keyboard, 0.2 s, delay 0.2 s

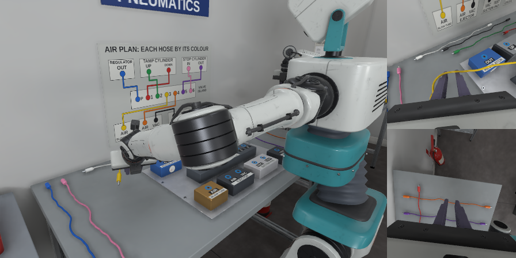R 485 290 1272, 0 100 0, 68 0 -74, 22. L -208 413 742, -25 67 70, 94 0 33, 24. Base. Camera 462, 0 33 94, 100 -1 0

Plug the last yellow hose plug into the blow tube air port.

L> a1 r7 s4 k6 e5
